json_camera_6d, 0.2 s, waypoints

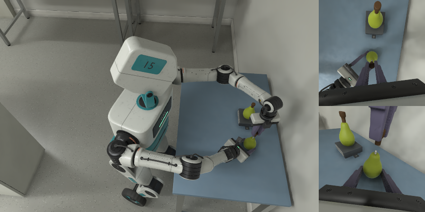R 509 224 1384, 70 -8 71, 57 66 -49, 66. L 513 143 1279, 3 58 81, 100 -9 3, 19. Base. Camera 1294, -3 -58 -81
{"right": {"position": [0.509, 0.224, 1.384], "rotation": [0.434, -0.747, -0.503, 0.573, 0.660, -0.486], "gripper": 0.066}, "left": {"position": [0.513, 0.143, 1.279], "rotation": [-0.093, -0.807, 0.583, 0.995, -0.094, 0.029], "gripper": 0.019}, "base": [0.000, 0.000, 0.000]}

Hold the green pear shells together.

{"right": {"position": [0.509, 0.224, 1.384], "rotation": [0.433, -0.748, -0.502, 0.573, 0.659, -0.487], "gripper": 0.056}, "left": {"position": [0.514, 0.152, 1.294], "rotation": [-0.093, -0.807, 0.583, 0.995, -0.094, 0.028], "gripper": 0.000}, "base": [0.000, 0.000, 0.000]}
